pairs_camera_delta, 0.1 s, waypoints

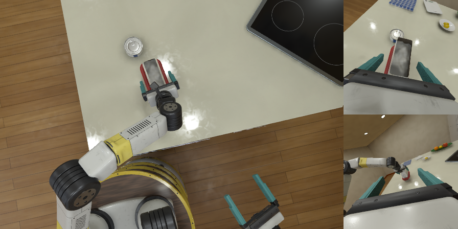R 228 236 829, -52 -84 15, 83 -47 30, 110. L -63 -142 1053, -24 -57 79, 94 -35 3, 110. Camera 2081, 0 -10 -100

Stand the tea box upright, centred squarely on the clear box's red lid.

R: position x=+0 y=+0 z=+0 rotation rx=+0.1 ry=+0.1 rz=+0.0 | L: position x=+13 y=+32 z=-53 rotation rx=+0.0 ry=-0.1 rz=-0.1
